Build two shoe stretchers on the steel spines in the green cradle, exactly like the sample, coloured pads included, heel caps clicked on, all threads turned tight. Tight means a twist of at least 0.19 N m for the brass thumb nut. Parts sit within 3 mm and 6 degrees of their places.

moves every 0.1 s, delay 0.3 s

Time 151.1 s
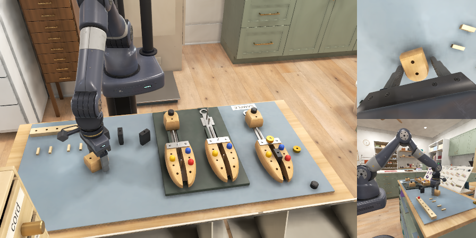C540 R438689416500600501436499577075e439576483

hold
hold
hold
hold
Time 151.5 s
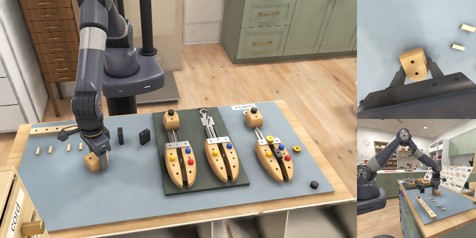C540 R438689416500600501436499577055e439576483

hold
R501489502
R504477504500498500500
R515466510500494500500
R528461517500491500500
R539464523500488500500
R546470528500485499500
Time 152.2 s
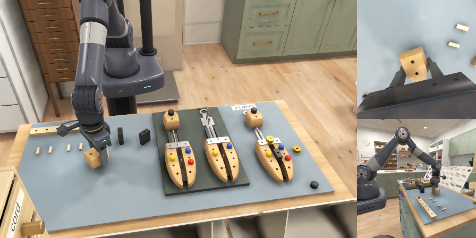C540 R441680418500600501433499574055e440571487

R551477530500483499500
R553482531500482500500
R555487533500482500500
R554490533501482500500
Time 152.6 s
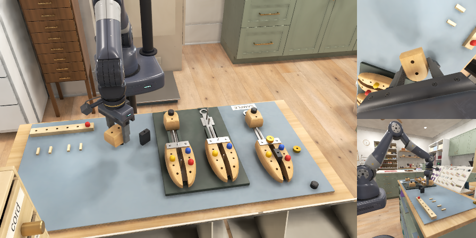C540 R458668427500600500421500561055e446564497

R555494533501482500500
R555497532500482499500
R555498531500482499500
R555499532500482500500
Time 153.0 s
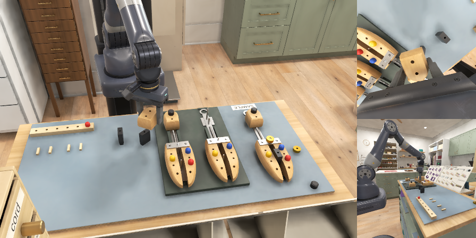C540 R485662443499600501406499534055e457558509

R555500533501482500500
R555501532501482499500
R550506529500483499500
R542513525500486499500
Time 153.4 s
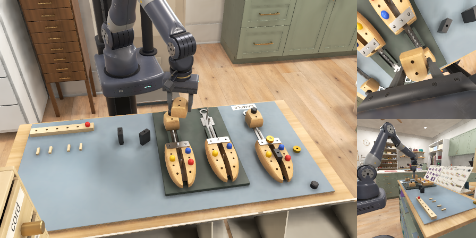C540 R510662457499600500400499507055e467558514

R528516516500490499500
R514516508500495499500
R504509503
R500502501500500500500
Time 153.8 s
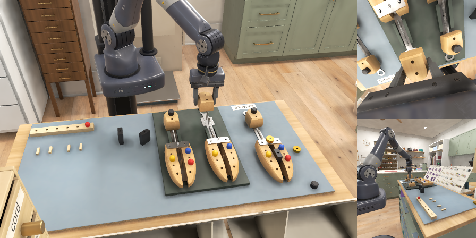C540 R528667467499600500401499486055e477561516

R498499500
hold
hold
hold
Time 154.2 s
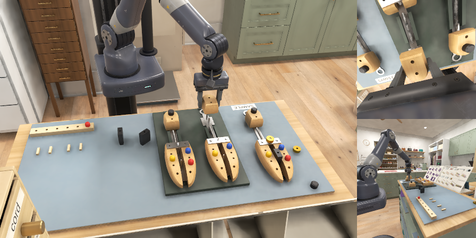C540 R530670468499600500401499485055e478562515

hold
R498499500
R497499499
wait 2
R499499501
hold
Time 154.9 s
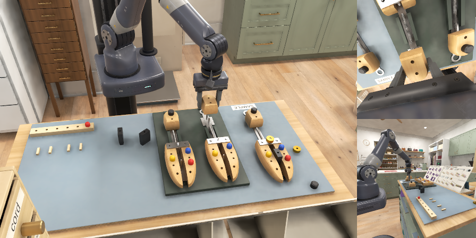C540 R529670467499600500401499485055e478563515

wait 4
R499500500
R499502500
R499504501
R499507501
R499512500
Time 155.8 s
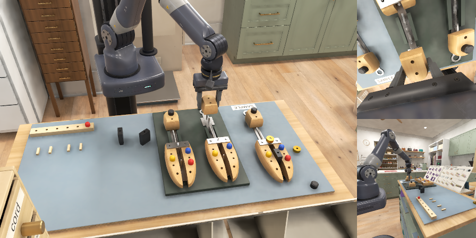C540 R529670467499600500401499485055e478563515

R499515500
R499517500
R499518501
R499518501
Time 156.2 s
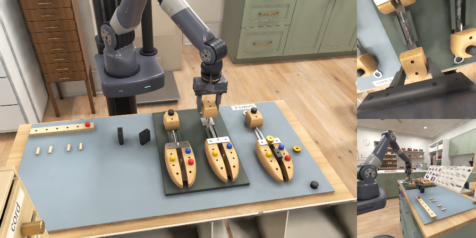C540 R529675467499600500401499485055e479564514

R499516500
R499509500
hold
hold
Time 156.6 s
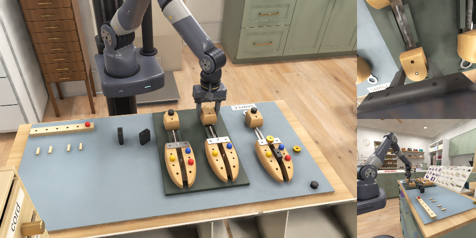C540 R529683467499600500401499485055e482567511

R499500501500500500511
hold
hold
hold
hold
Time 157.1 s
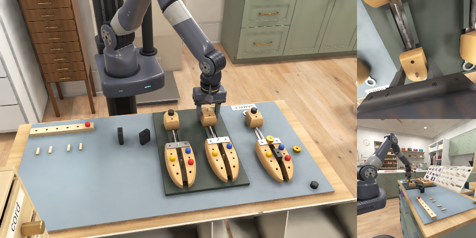C540 R529684467499600500401499485059e483568510

hold
R499489500
R499478500
R498466500
R497460499
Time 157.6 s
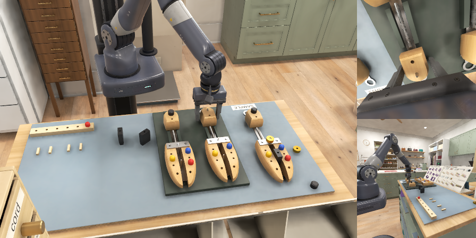C540 R529684468499600500401499485066e483568510

R490461494
R482468488499502500497
R471477479498504499500
R460484471496505499500
